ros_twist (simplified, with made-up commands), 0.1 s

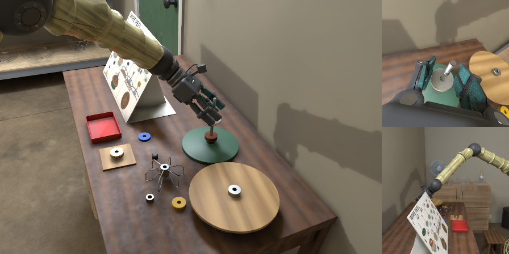R 1018 -312 137, 39 -66 -64, -86 -51 0, 53. Camera 360 -819 697, 59 54 -60, 70 -72 4

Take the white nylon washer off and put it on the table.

twist: {linear: {x: 0.004, y: -0.009, z: 0.220}, angular: {x: 0.00, y: 0.00, z: 0.00}}
gripper: {position: 0.045}
